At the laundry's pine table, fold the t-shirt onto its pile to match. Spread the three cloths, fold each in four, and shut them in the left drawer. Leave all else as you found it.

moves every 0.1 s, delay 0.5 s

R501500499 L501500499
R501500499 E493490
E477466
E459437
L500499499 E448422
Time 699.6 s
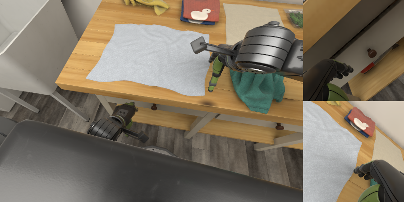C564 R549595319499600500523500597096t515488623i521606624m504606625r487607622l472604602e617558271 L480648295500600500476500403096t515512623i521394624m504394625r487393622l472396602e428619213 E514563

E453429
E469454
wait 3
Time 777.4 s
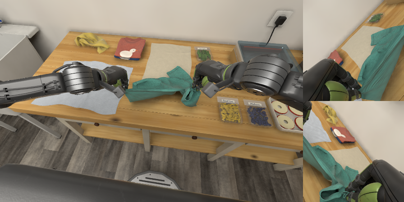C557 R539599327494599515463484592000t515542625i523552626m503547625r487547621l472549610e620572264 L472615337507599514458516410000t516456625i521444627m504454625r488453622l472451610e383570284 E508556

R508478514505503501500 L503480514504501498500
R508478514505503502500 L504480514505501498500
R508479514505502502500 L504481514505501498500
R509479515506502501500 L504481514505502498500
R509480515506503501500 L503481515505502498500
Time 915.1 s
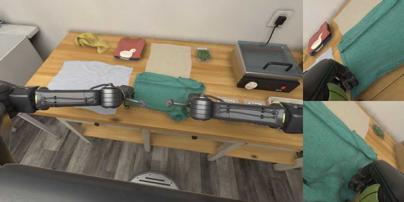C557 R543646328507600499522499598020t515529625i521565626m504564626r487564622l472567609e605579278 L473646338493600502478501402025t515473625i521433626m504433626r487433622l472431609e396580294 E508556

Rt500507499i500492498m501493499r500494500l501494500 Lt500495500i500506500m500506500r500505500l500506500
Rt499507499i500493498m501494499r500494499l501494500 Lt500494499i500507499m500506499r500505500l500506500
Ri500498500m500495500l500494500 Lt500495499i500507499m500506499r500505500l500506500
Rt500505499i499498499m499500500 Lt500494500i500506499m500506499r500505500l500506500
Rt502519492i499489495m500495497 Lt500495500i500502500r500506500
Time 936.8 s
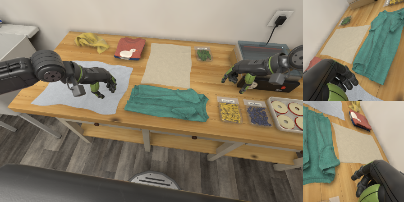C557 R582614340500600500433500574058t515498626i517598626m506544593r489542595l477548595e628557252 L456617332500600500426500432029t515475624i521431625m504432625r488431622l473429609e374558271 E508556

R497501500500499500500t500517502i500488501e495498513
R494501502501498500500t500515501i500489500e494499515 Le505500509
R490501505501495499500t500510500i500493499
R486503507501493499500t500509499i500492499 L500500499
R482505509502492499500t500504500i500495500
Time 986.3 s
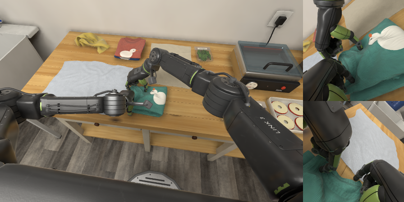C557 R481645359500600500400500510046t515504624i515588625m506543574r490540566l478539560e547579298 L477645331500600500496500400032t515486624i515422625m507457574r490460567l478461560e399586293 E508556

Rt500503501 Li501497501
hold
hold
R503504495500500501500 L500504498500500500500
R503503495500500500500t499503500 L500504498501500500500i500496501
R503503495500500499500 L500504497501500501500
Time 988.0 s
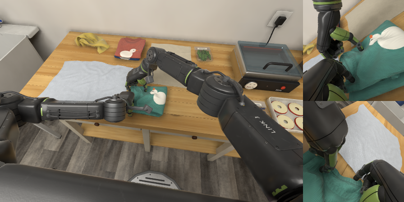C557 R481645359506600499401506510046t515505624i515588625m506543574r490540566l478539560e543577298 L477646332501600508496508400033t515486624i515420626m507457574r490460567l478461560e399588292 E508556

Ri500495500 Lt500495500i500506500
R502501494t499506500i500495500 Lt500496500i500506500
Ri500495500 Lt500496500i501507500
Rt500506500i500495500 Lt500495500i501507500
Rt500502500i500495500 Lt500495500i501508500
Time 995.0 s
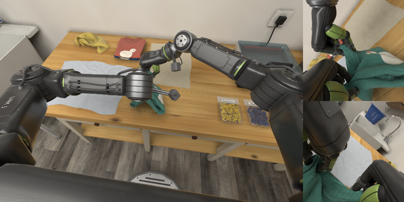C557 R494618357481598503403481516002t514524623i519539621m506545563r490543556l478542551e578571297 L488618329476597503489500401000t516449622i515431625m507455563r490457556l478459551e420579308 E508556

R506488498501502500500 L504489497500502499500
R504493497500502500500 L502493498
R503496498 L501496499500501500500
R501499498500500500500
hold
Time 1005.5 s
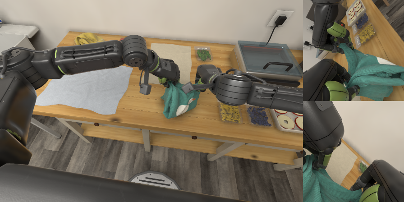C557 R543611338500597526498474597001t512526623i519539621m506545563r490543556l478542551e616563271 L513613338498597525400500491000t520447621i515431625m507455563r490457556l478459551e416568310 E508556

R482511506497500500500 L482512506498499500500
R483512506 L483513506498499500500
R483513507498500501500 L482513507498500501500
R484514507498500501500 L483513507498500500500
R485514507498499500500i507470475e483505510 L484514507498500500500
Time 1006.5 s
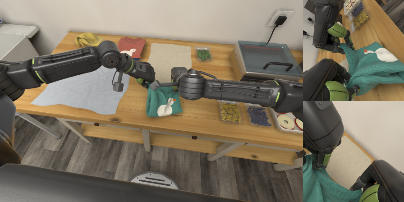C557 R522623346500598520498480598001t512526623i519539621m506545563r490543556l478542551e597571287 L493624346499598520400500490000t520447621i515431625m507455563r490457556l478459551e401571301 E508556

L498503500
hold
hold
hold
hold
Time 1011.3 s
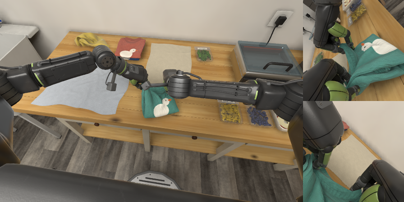C557 R516630350500598518498482598001t512526623i519539621m506545563r490543556l478542551e590574291 L487631350499599517400501491000t520447621i515431625m507455563r490457556l478459551e399573299 E508556

R500515512498494500500 L498515505497496499500
R500515512497494500500 L498515505496495499500
R500514511497494500500 L497515504496495500500
R500514510497494500500 L497514504497495500500
R501513508497495500500e491500504 L498512503497496500500
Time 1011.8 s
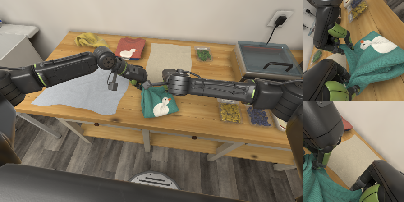C557 R516633353499599516493484598001t512526623i519539621m506545563r490543556l478542551e589575291 L486634351498599513401500487000t520447621i515431625m507455563r490457556l478459551e400575299 E508556

R501509505498497500500e492499504 L499508501498497500500
R501505503499498500500 L499506500499498500500
R501503501
hold
hold
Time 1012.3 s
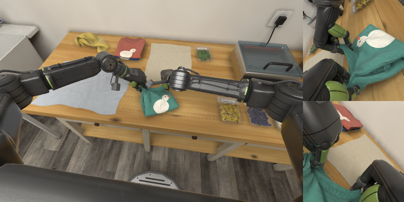C557 R515641359498599510483490598001t512526623i519539621m506545563r490543556l478542551e586576292 L485642354499600507402500479000t520447621i515431625m507455563r490457556l478459551e403578300 E508556

hold
Rt507539484i506473479m500500501r500500501 Lt501473482i507537484
Rt505525493i502492494m500499504r500500503l500500502 Lt498493495i504523493m500501504r499500503l501501503
Rt503505500i497520504m500500506r500498508l501498507 Lt496521503i501504500m500502508r500503505
Rt503495501i497531504m500498508r500498506l501498505 Lt495533503i500495501m500500507r500503508l501502507
Rt503491501i497531502m500499507r500499503l500499503 Lt495532502i500492501m500500504
Rt501490501i498518500m500500505r500500502l500500502 Lt498520500i500492500m500500502r500500504
Rt500493500i499505500r500500502 Lt500505500i500497500m499500504r500500502l500500502
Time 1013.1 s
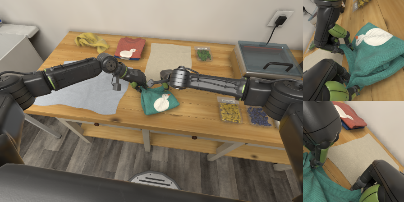C557 R515643361498600508481491598001t512526623i519539621m506545563r490543556l478542551e585576293 L485644355499600505403500477000t520447621i515431625m507455563r490457556l478459551e404579300 E508556

Ri500498501r500500502
Rt500502500i500501500r500500502l501499502 Lt501497500i500501500
Rt500512499i501494499m500500499r500500501l501500500
Rt501521496i502486497m500500497r500500497l500500498 Lt500499500
Rt502527492i503477494r500500497l500500497
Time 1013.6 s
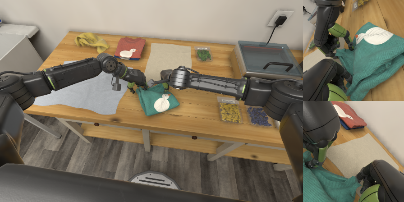C557 R515643361498600508481491598021t515522624i515574625m506543573r490541563l478540557e585576293 L484644355499600505403500477026t514482624i515426625m507457571r490460565l479461559e404579300 E508556

Rt502518495i502485496m500500497r500500497l501500497
Rt500504500i500497500m500500497r500500497
Rt499499502i499502502m500500497l501501498
R501498498t499497502i499503501 L500498498t500503500i500498500
R501494498t499490502i499507501m500500501r500500501l500500501 L500494498500499500500
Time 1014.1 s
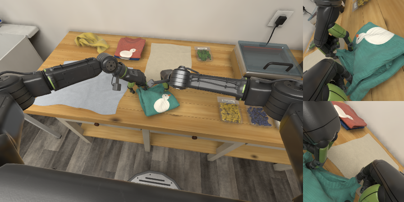C557 R515643361498600509481491598004t516535622i516564623m506544572r490541564l479539558e585576293 L484644355499600505403500477025t515481624i515425625m506457574r490460566l479461560e404579300 E508556

R501488497500499500500t500481503i499514502m500501503r500500504l500499504 L499487498e504494505
R500481496500498500500t500479502i499515502m500501504r500500504 L499480497500498500500e502490505
R501477496500497500500t500485501m500500502r500500504l500500503 L499476496500497500500
R501477495500495499500m500499503l500500502 L499477494500494500500
R502481493499493499500 L499479492500490500500
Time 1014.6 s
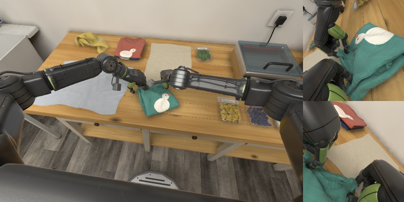C557 R515643361498600508481491598000t515540622i516560623m507544568r490541560l479540554e585575293 L484643355499600505403500477027t515482624i515424625m506456574r490460566l479461560e403579300 E508556

R504483491499491499500 L500482490499485500500
R507484488498490500500 L501484489499483500500
R510485485498489500500 L501486486499482499500
R511487482498489499500 L502486484499482499500
R513488479498489499500e516487492 L502488481499482499500
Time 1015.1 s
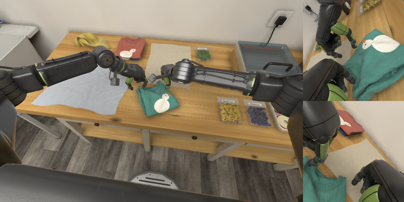C557 R515633360498600509475491596028t515517624i515576625m507544573r490540566l479539559e589569293 L484633354499600505405500469028t515483624i515423625m506456575r490460566l479461560e399573299 E508556

R515489476498489499500e518486490 L502489479498482500500
R518491474498489499500e520487487 L503491477498482500500
R520492472498489499500 L504492476499481499500
R522493469498489499500 L504493474499481499500e506503504
R522496468498490499500 L504496472498483500500e508504506
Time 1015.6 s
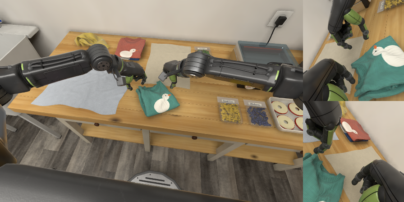C557 R519625354498600506459494591028t515517624i515576625m507543574r490540566l479539560e596564290 L484626348499600503417501444028t515483624i515423625m506456575r490460566l479461560e395571297 E508556

R520497470498491499500 L504497474499485500500e510505507
R517499474498492499500 L504499478499488500500
R512500481499494500500 L503499485499491500500
R507501487499497500500 L502500490500494500500
hold
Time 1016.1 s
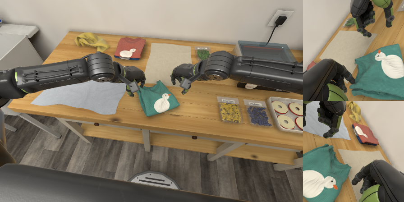C557 R529620341499600503441497581028t515517624i515576625m507543574r490540566l479539560e609556280 L485620337500600501441501419029t515483624i515423625m506456575r490460566l479461560e395571296 E508556

R500500497
hold
hold
R497502500500499500500 L502502497
R494504501500498500500 L506504497500499500500
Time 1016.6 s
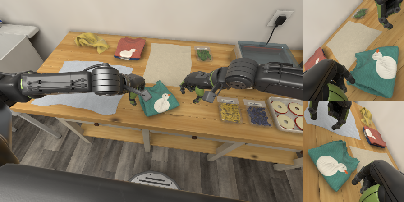C557 R537619329500600501431499573028t515517624i515576625m507543574r490540566l479539560e618555271 L487619327500600500459501409029t515483624i515423625m506456575r490460566l479461560e398574298 E508556

R490507503500497500500 L510508496499497500500
R487510504500497500500 L513511496499495500500
R485514505500496500500 L514513495500495500500
R484515505500495500500 L515515495500494500500
R485516505500495500500 L514516495500494500500
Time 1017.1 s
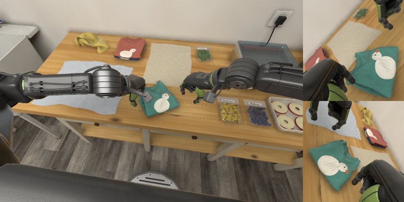C557 R537619330500600500431500572028t515517624i515576625m507543574r490540566l479539560e618555271 L487620327500600500459500409029t515483624i515423625m506456575r490460566l479461560e399574299 E508556

R487516504500495500500 L512516496500494500500
R490517502501495500500 L509517497500494500500
R493518501501495500500 L507517497501494500500
R495518500500496500500 L505518497501495500500
R497518499500497500500 L502519498500496500500e507507499
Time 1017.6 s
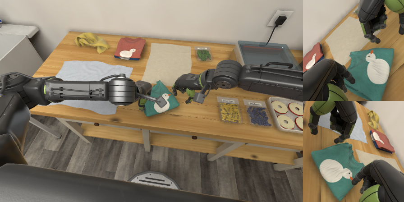C557 R530626333500600500426500567028t515517624i515576625m507543574r490540566l479539560e613558277 L495626326500600499468500405029t515483624i515423625m506456575r490460566l479461560e407580302 E508556

R499519498 L500520499
R499520498 L500519499
R499518497 L500518498
R500516497e493505505 L499515498
R500512498e493504505 L499512499
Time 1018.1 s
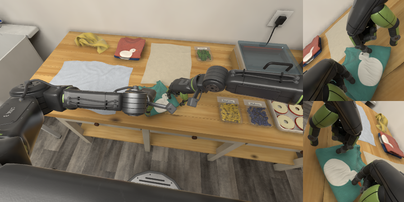C557 R526635335500600500420500560028t515517624i515576625m507543574r490540566l479539560e608563281 L499635325500600500477500403029t515483624i515423625m506456575r490460566l479461560e414588302 E508556

R499508498 L499508499
R500507497 L499506498
Ri500501500 L499506498
hold
hold
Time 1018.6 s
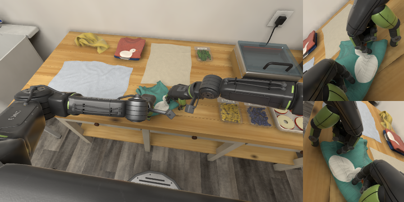C557 R525644335499600501420499560028t515517624i515577625m507543574r490540566l479539560e606567282 L499644325501600500478500402029t515483624i515423625m506456575r490460566l479461560e415591300 E508556

Ri500502501 Li500499501
hold
hold
Ri500503501
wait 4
Ri500504500
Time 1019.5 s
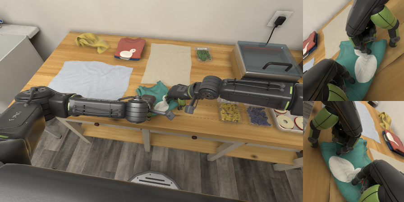C557 R525644336498600502420498560028t515517624i515576625m507543574r490540566l479539560e606568283 L499645326501600501478502402029t515483624i515424625m506456575r490460566l479461560e415592301 E508556

Li499498501
hold
hold
Li500498500
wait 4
Ri501504501
hold
hold
R501506496502500503500t500505500i500497500 L498505498503500500500t500495500i500504500
R501506496505500507500i499496500 L498505497508500499500i500505500
R502505495506500509500t500505500i499496500 L498504496510499498500t500495500i500505500
R502504495506500508500t500504500i500495500 L498503496509500498500t500496500i500505500
R501503495504500505500t500504500i500495500 L498502497506500499500t500496500i500506500
R500502496t500504500i500494500 L499502497t500496500i500506500
Rt500504500i500494500 Lt500496500i500507500
Rt500504500i501493500 Lt500496500i500507499
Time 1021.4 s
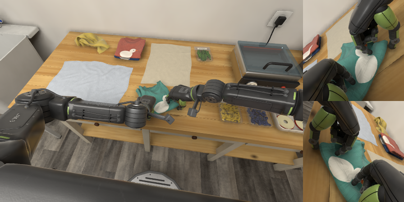C557 R525645335491599507420489559023t515521624i515574625m507543574r490540566l479539560e608570279 L499645325503599510478510403023t515479624i515426625m506456574r490460566l479461560e414593299 E508556

Rt500504500i501493499 Lt500496500i501509499
Rt500504500i501492499 Lt500496500
Rt500504500i501492499 Lt500496500
Rt500504500i500494500 Lt500496500i500501499
Rt500504500i500499500 Lt500496500
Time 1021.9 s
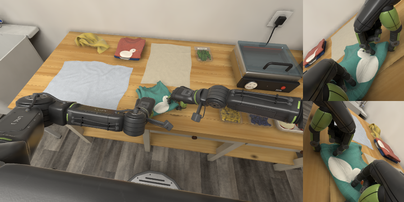C557 R526645335484598512421480558016t515526624i515571626m507543574r490540566l479539560e611574275 L499645325505598517479518404016t515474624i515430626m506456574r490460566l479461560e414596297 E508556

Rt500504500 Lt500496500
Rt500504500i500499499 Lt500495500i500501500
Rt500504500 Lt500495500i499500500
Rt500505500 Lt500495500
Rt500505500 Lt499495500
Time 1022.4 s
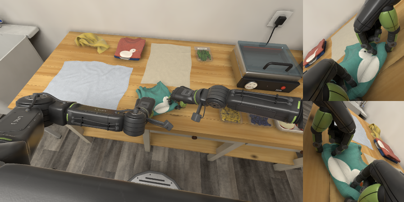C557 R526645335484598512421480558008t515532624i515566626m507543574r490540566l479539560e611574275 L499645325505598517479518404009t515468625i515433626m506456575r490460566l479461560e414596297 E508556

Rt500505500 Lt499495500i500501500
Rt499505500 Lt499494500
Rt499506500 Lt500493500
Ri500498500
Rt500504499 Lt501489496i501513498m500500499
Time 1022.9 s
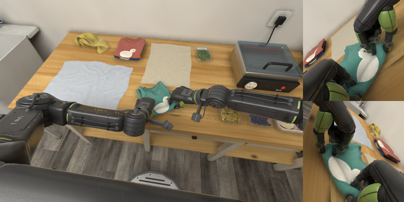C557 R526645335484598512421480558003t515538625i515568626m507543574r490540566l479539560e611574275 L499645325505598517479518404004t516462625i515431626m506456575r490460566l479461560e414596297 E508556

Rt502520492i503478494m500500499r500500498l500500499 Lt503473487i505529490m500500497r500499498l500500498
Rt504535482i506463484m500500497r500500497l500500497 Lt505460477i508541480r500500497l501500497
Rt506542474i509456476l501500497 Lt506459474i508543476m500500497r500500497
Rm500500497r500500497 Lm500500497r500500497l501499497
Rm500500497r500500497l501501497 Lm500500497r500500497
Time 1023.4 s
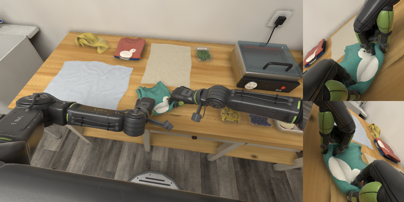C557 R526645335484598512421480558000t515544625i515568626m507543574r490540566l479539560e611574275 L499645325505598517479518404000t515456625i515431626m506456575r490460566l479461560e414596297 E508556

Rm500500497 Lm500500497r500500497l500500498
Rm500500497r500500497l500500498 Lm500500497r500500497l500500498
Rm500500497l500500498 Lm500500497l500500498
Rm500500497r500501497l500500498 Lm500500497r500499498l500499498
Rm500500497l500501498 Lm500500497l500499498
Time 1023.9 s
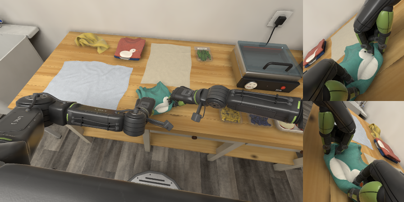C557 R526645335484598512421480558000t515549624i515565626m507544570r490540562l479539556e611574275 L499645325505598517479518404000t516450623i515434625m506456570r490460561l479460555e414596297 E508556

Rm500500497 Lm500500497r499499498
Rm500500497r499501499l500501499 Lr499499499l500499499
Rm500500497r499501499l500501499 Lm500499498
Lr500498499
Rr500501499
Rm500500499
Rr500501499
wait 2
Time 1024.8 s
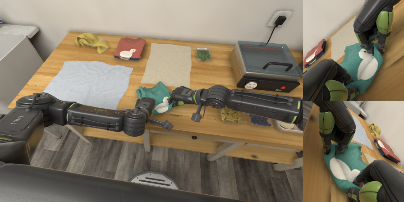C557 R526645335484598512421480558000t515549624i515565626m507545564r490542557l478541551e611574275 L499645325505598517479518404000t516450623i515434625m506455563r490458557l478458551e414596297 E508556

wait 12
R499499499 L498499499e501495505
R499495500 L498495501
R499489502499501500500 L498489503500500501500
R498483503 L498484504500501501500
R498479504500501499500 L498479505
R498478504500502499500 L498477506500502500500
R498477505 L498476507
R498477504500502499500 L498477507500501500500e497483508
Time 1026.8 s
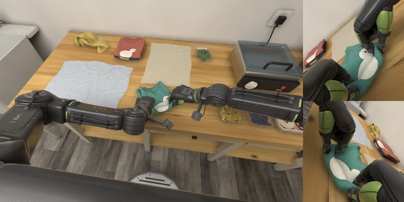C557 R526643336485598511421481558000t515549624i515565626m507545563r490543556l478542551e611573275 L499643325504598517479517404000t516450623i515434625m506454563r490457556l478458551e414594298 E508556

R498476504500502499500 L498477507500502500500
R498477504500503500500 L498477507501503500500
R499478503501505500500 L498477508501505500500
R499478503501506500500e498491504 L498478508501506500500
R498478503502506500500e497490505 L497477509502506500500
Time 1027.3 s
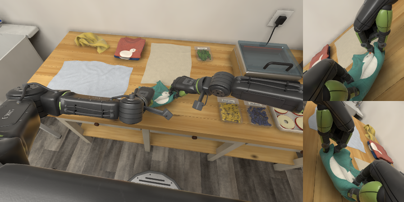C557 R525632339485598511423481561000t515549624i515565626m507545563r490543556l478542551e611567277 L498632329504599517476517404000t516450623i515434625m506454563r490457556l478458551e412589300 E508556

R498479503502506500500 L497478509502506500500
R498478502502507500500 L497478510502507500500
R499478502501507500500 L498479509502507500500
R499479501501506500500 L498478509502506500500e494484501
R499478502502506500500 L498478510501506501500e495483502
